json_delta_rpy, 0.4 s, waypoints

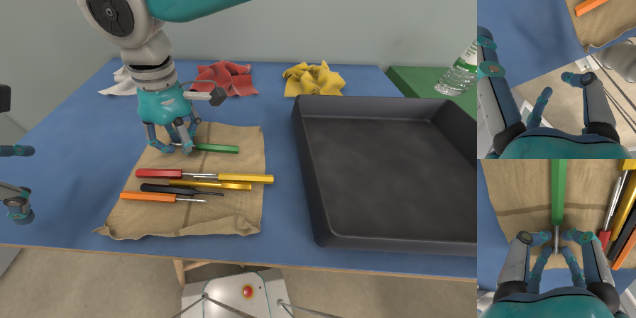R 414 67 15, -1 0 -100, -52 85 0, 25, tips 0 -19 123, 19 0 123, 0 19 123, -19 0 123. L 259 238 78, 0 -1 -100, 13 -99 0, 24, tips 0 19 123, 96 0 108, 0 -19 124, -96 0 109. Base. Head -9 52. Camera 151 -11 277, 61 -9 -79, -15 -99 0

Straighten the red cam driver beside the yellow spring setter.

{"right": {"position": {"x": -12.5, "y": 15.1, "z": 25.4}, "rotation": {"roll": 0.1, "pitch": 0.4, "yaw": 0.8}, "grip": 0.28, "thumb": {"thumb_x": 0.0, "thumb_y": -5.0, "thumb_z": 0.0}, "index": {"index_x": 4.0, "index_y": 0.0, "index_z": 0.0}, "middle": {"middle_x": 0.0, "middle_y": 5.0, "middle_z": 0.0}, "ring": {"ring_x": -4.1, "ring_y": 0.0, "ring_z": 0.0}}, "left": {"position": {"x": -0.1, "y": -0.1, "z": 0.0}, "thumb": {"thumb_x": 0.0, "thumb_y": 0.2, "thumb_z": -0.3}, "index": {"index_x": 0.3, "index_y": 0.0, "index_z": -0.3}, "middle": {"middle_x": 0.0, "middle_y": 0.1, "middle_z": 0.0}, "ring": {"ring_x": -0.8, "ring_y": 0.0, "ring_z": -0.5}}, "base": {"forward": 0.1, "left": 0.0, "turn_left": 0.0}}
